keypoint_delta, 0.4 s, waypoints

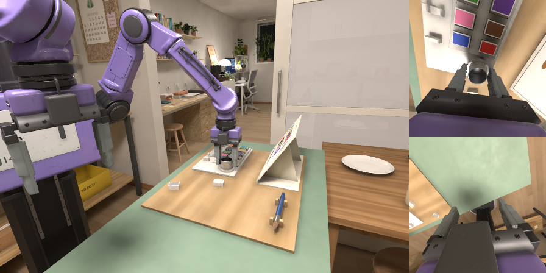R -209 141 300, 0 100 0, -68 0 -73, 94. L 60 323 691, 0 100 0, 93 0 -36, 48. Base. Camera 371, -2 31 95, 100 5 0

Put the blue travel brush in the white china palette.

R500500500 L500486499500500500500500500 B500500500
